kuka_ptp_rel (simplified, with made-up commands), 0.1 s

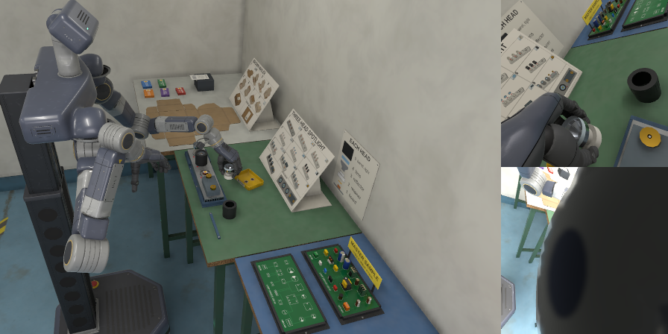R joints 98 64 -31 141 126 -108 0, 211 -232 367, 0 1 -100, 68 73 1, 96, tips 15 -12 123, 21 106 124, 4 106 125, -13 107 122, -28 104 102. L joints 31 39 -61 80 39 -61 -8, 565 79 103, 3 -2 -100, -80 60 -3, 33, tips 15 -24 124, 21 -71 125, 3 -72 125, -12 -65 122, -27 -67 110. Torso joints 659. Base. Camera 163 -1233 1106, 29 77 -57, 95 -31 7

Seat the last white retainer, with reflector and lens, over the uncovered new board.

R: PTP_REL {A1 -0.06, A2 0.15, A3 0.04, A4 -0.08, A5 0.06, A6 0.05, A7 0.06}
L: PTP_REL {A1 4.65, A2 -2.77, A3 -0.77, A4 4.32, A5 -1.90, A6 -1.94, A7 -0.08}
L: GRIP(18.2)
